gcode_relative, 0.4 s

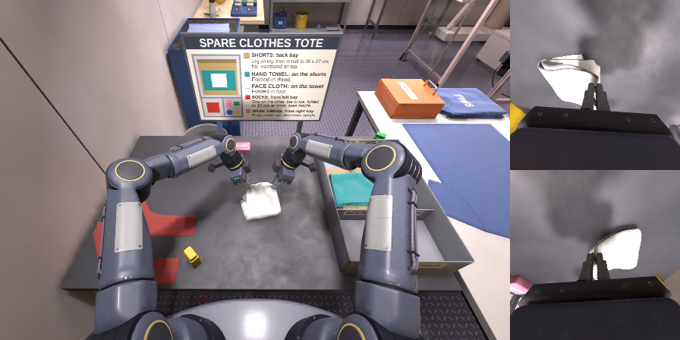R 600 -76 68, -8 37 -92, -100 0 8, 7. L 601 26 64, -7 -37 -93, 100 0 -8, 4. Base. Head 0 49. Camera 54 0 783, 66 0 -75, 0 -100 0

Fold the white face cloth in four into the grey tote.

T1 G91 G1 X-21.2 Y-0.6 Z37.8 A0.0 B2.6 C-0.1 S4.7
T2 G91 G1 X-19.9 Y1.2 Z41.1 A0.0 B2.4 C0.2 S0.0
